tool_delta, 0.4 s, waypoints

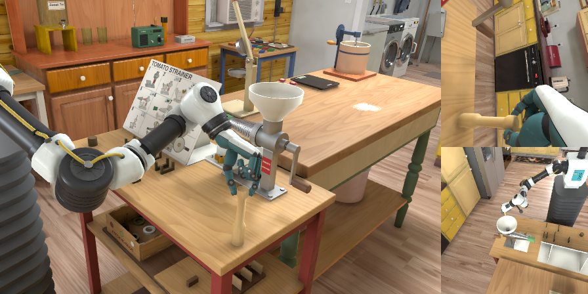R 70 469 756, -1 87 -50, 100 0 -3, 11, tips 15 29 124, 15 67 125, 6 43 70, -10 40 62, -21 40 56. Base. Camera 620, 2 43 90, 100 -4 0

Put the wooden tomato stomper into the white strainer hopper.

R485500474500499500489t501516495i502485495m500500495r500501495l500501497 B500500501
